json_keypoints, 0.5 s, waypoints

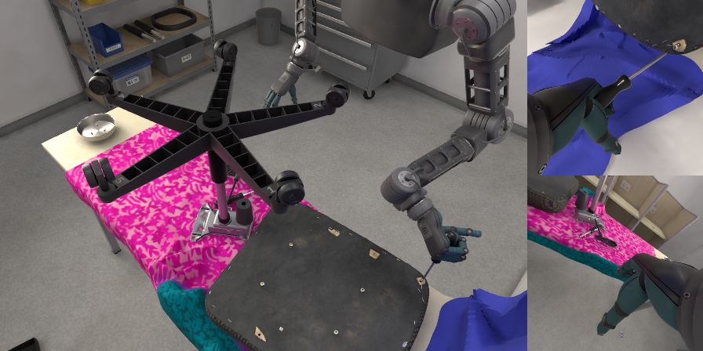R 162 -281 136, 0 0 -100, 100 0 0, 96, tips 15 -12 123, 21 106 124, 4 106 125, -13 107 122. L 253 535 240, -62 76 -22, -79 -58 22, 19, tips -2 0 123, 19 -35 71, 5 -34 71, -9 -29 66. Base. Camera 940 666 1023, -41 -57 -71, -81 59 0
{"right": {"points": [161.4, -281.1, 256.3, 103.8, -281.2, 136.1, 219.8, -281.6, 136.5], "thumb": [15.0, -12.1, 123.0], "index": [21.1, 105.7, 124.2], "middle": [4.0, 106.4, 125.3], "ring": [-12.5, 106.7, 121.6]}, "left": {"points": [327.0, 444.6, 266.7, 237.6, 524.0, 244.3, 268.6, 546.7, 235.5], "thumb": [-2.0, 0.0, 123.1], "index": [19.4, -35.3, 71.5], "middle": [4.5, -33.5, 70.7], "ring": [-8.8, -28.5, 65.5]}, "base": [0.0, 0.0, 0.000]}

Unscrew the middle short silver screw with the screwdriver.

{"right": {"points": [161.4, -281.3, 256.3, 103.8, -281.4, 136.1, 219.8, -281.7, 136.5], "thumb": [14.9, -12.0, 123.1], "index": [21.1, 105.6, 124.3], "middle": [3.9, 106.3, 125.3], "ring": [-12.6, 106.7, 121.6]}, "left": {"points": [319.7, 427.7, 272.5, 248.7, 523.8, 249.8, 284.9, 540.0, 241.2], "thumb": [-1.2, 0.0, 123.0], "index": [19.5, -36.4, 69.5], "middle": [4.2, -35.1, 67.6], "ring": [-8.8, -29.3, 61.4]}, "base": [0.1, -0.1, 0.000]}
